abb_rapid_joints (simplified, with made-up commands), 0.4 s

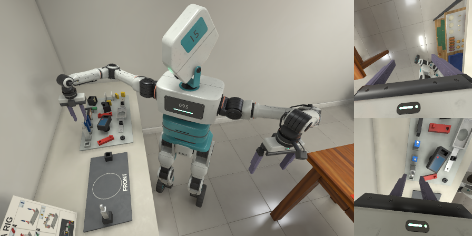R joints 98 113 -85 100 -91 103 -46, 230 -620 199, 0 0 -100, -55 83 0, 46. L joints 168 79 -136 111 -66 115 -119, 316 415 349, 0 0 -100, 48 -88 0, 128. Torso joints 399. Base. Camera 850 185 989, -71 -22 -67, -33 94 4
T_ROB_R: MoveAbsJ [98.3,112.6,-85.0,99.9,-91.0,103.1,-46.5], v10, fine, tool0;
T_ROB_R: g_MoveTo 45.6;
T_ROB_L: MoveAbsJ [168.4,78.8,-135.6,111.4,-66.0,115.0,-119.1], v10, fine, tool0;
T_ROB_L: g_MoveTo 128.0;
Set_torso [399.3];
Set_base [0.0,0.0,0.0];

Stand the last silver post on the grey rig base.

T_ROB_R: MoveAbsJ [97.4,113.0,-86.3,100.0,-91.0,101.0,-46.7], v30, fine, tool0;
Set_base [0.0,-0.1,0.0];
